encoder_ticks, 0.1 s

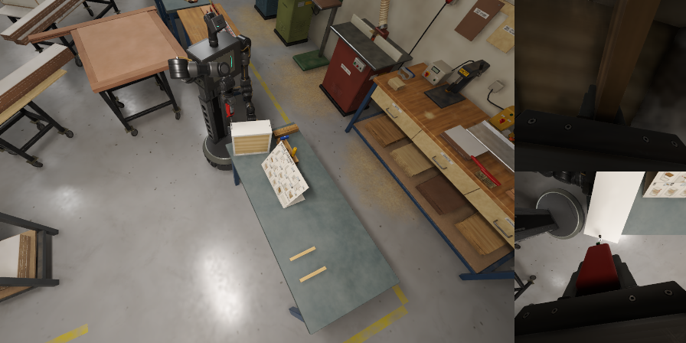R joints 138 30 -119 121 -67 34 -85, 439 -220 491, 0 0 -100, 99 -15 0, 42. L joints 6 -3 -34 77 -4 6 0, 552 -81 140, 79 -61 -1, 61 79 0, 16. Torso joints 872. Base. Camera 1291 -880 1575, -31 36 -88, 71 70 4
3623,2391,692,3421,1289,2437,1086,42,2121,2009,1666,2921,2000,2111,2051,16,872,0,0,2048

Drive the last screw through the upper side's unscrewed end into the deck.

3615,2391,693,3425,1292,2428,1091,32,2121,2008,1666,2919,2002,2112,2048,0,872,0,0,2048
